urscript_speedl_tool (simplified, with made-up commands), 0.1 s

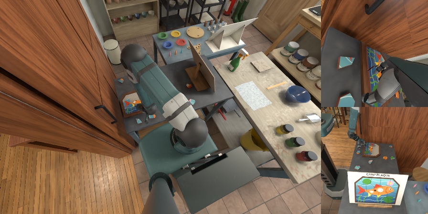R -129 902 408, 18 96 23, -88 5 47, 44, tips 15 6 124, 15 87 125, 6 43 74. Base. Camera 965, 0 90 43, 100 0 0

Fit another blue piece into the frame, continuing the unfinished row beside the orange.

speedl(in_tool([0.038, -0.192, 0.055, -0.24, -0.43, -0.12]), a=5)
rq_move(139)
set_thumb([0.000, 0.000, 0.000])
set_index([0.000, 0.000, 0.000])
set_middle([0.000, 0.000, 0.000])
set_base([0.000, 0.000, 0.00])
